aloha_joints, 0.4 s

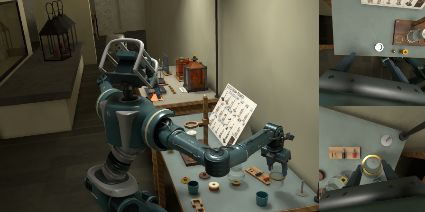R joints 116 97 -111 97 88 -80 -2, 390 -551 116, 26 1 -97, 4 -100 0, 55. L joints 106 69 -76 116 105 -99 13, 400 277 269, 20 -15 -97, -61 -79 0, 92. Torso joints 253. Base. Camera -712 -1252 897, 55 76 -35, 79 -61 -7
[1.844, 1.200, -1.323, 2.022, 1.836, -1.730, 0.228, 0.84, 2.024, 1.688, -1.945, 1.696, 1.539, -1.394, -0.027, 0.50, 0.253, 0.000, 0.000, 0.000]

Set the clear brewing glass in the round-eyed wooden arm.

[1.844, 1.200, -1.323, 2.022, 1.836, -1.730, 0.228, 0.84, 2.059, 1.650, -1.808, 1.924, 1.562, -1.564, 0.236, 0.41, 0.253, 0.000, 0.000, 0.000]
